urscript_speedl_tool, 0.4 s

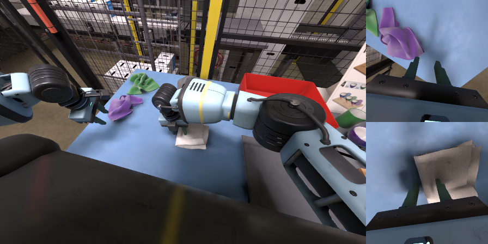R -16 481 287, 19 98 -3, 97 -19 -15, 43. L -326 394 307, 1 97 26, 2 26 -97, 39. Base. Head 14 54. Camera 501, 0 81 58, 100 0 0

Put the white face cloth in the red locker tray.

speedl(in_tool([-0.001, 0.010, 0.000, 0.00, 0.00, 0.00]), a=5) # right
rq_move(212) # right
speedl(in_tool([0.000, 0.000, 0.000, 0.00, 0.00, 0.00]), a=5) # left
rq_move(165) # left
set_base([0.000, 0.000, 0.000])
set_head([0.00, 0.00])
